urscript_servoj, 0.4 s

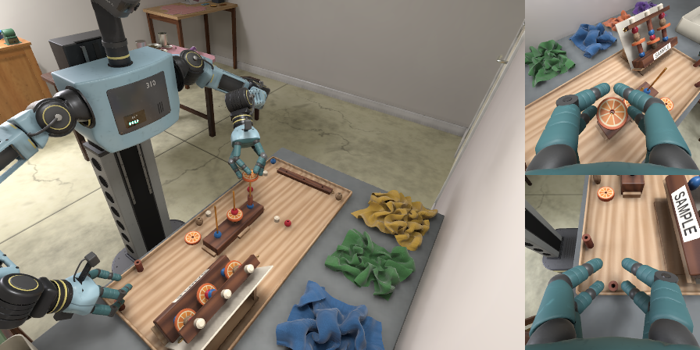R joints 21 77 -30 87 120 -81 -3, 424 -365 73, 0 66 -75, 100 0 0, 24, tips 19 -20 131, 19 20 131, -19 20 130, -19 -20 131. L joints 46 48 -48 131 48 -66 119, 488 58 194, 60 -51 -62, -65 -76 0, 4, tips 19 9 131, 19 -11 131, -19 -30 131, -19 30 131. Torso joints 658. Base. Camera 910 -486 736, -45 64 -63, 81 59 2
servoj([0.3746, 1.3506, -0.5169, 1.5217, 2.1019, -1.4217, -0.0475]) # right
rq_move(200) # right
set_thumb([0.019, -0.020, 0.131]) # right
set_index([0.019, 0.020, 0.131]) # right
set_middle([-0.019, 0.020, 0.130]) # right
set_ring([-0.019, -0.020, 0.131]) # right
servoj([0.8114, 0.8455, -0.8423, 2.2905, 0.8391, -1.1498, 2.0782]) # left
rq_move(247) # left
set_thumb([0.019, 0.009, 0.131]) # left
set_index([0.019, -0.011, 0.131]) # left
set_middle([-0.019, -0.030, 0.131]) # left
set_ring([-0.019, 0.030, 0.131]) # left
set_torso([0.658])
set_base([0.000, 0.000, 0.0000])

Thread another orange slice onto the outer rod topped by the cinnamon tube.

servoj([0.3566, 1.3073, -0.5352, 1.4862, 2.0703, -1.3958, -0.0819]) # right
rq_move(202) # right
set_thumb([0.019, -0.020, 0.132]) # right
set_middle([-0.019, 0.020, 0.131]) # right
servoj([0.7480, 0.8590, -0.8761, 2.2790, 0.7693, -1.0829, 2.0747]) # left
rq_move(151) # left
set_thumb([0.019, 0.031, 0.131]) # left
set_index([0.019, -0.031, 0.131]) # left
set_middle([-0.019, -0.029, 0.131]) # left
set_base([0.000, 0.000, 0.0001])
